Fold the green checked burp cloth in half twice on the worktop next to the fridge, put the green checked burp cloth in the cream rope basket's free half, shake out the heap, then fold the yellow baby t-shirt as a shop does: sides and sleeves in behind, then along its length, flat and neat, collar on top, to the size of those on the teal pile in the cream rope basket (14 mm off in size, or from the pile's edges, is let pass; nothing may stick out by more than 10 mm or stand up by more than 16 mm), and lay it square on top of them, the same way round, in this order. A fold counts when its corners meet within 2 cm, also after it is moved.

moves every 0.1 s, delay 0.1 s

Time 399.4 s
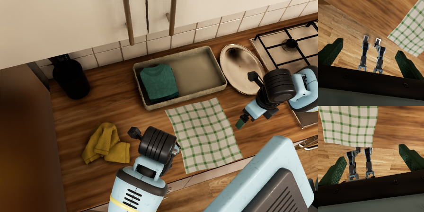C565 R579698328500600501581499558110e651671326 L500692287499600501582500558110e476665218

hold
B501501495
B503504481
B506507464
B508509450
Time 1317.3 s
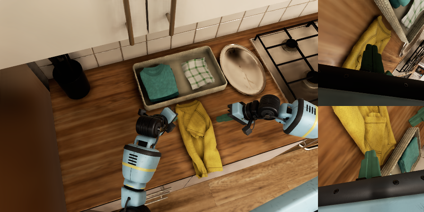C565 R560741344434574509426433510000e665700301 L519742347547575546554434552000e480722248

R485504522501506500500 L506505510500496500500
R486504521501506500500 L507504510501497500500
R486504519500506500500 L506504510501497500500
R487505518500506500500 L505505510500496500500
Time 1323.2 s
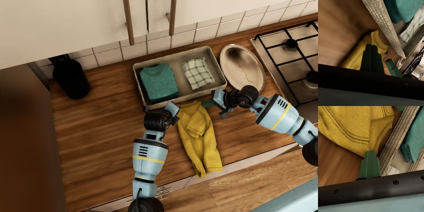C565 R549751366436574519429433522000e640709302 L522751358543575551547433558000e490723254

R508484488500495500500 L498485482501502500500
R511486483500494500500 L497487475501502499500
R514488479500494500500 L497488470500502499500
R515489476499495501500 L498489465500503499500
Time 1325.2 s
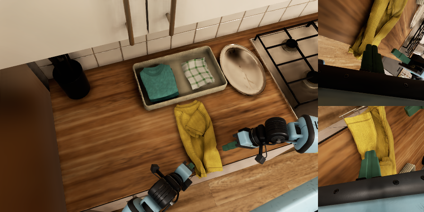C565 R564742311436576491425435489000e675700299 L533742296553566553547425546000e456730211

R496505487499497500500 L508505490501500499500
R498502494 L504503495
hold
hold
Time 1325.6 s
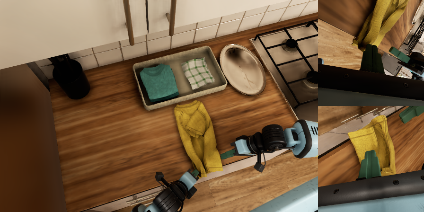C565 R562744304436576488425435486000e674700299 L537745291554564554546423545000e455731208

R499501499 L500503502499502501500
R497502498 L500506503499504501500
R495503497 L499509504499505501500e501500503
R494504497500500501500 L498511505499506501500e501500503
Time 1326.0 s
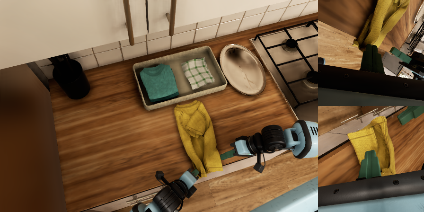C565 R562744304436576488425435486000e674700300 L537746291555565552548424544000e455732209

R495505497 L498510505499507502500
R496505497500500501500 L500509504498507502500
R495505497 L500508503498507502500
R495505498501500501500 L500507502499507502500
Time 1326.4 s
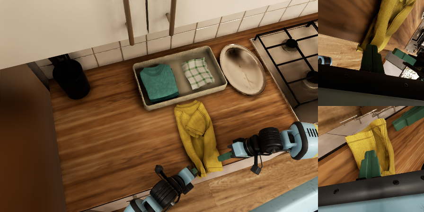C565 R560746303435575488426434486000e672701300 L537750293558568545554426541000e456732211

R496505499 L501505502499505501500
R497505499 L503503503499503501500
R497505499 L507501504
R497506499 L510501505
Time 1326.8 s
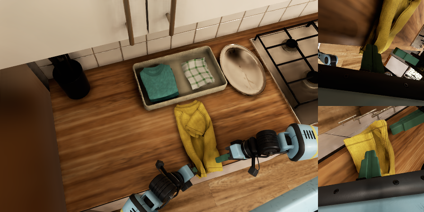C565 R558748302435575488427434486000e671702300 L537752295560570539559428538000e458733214

R497506499 L512501505
R497506500 L511501505
R498507500e499499500 L508502504
R500508500 L504503502
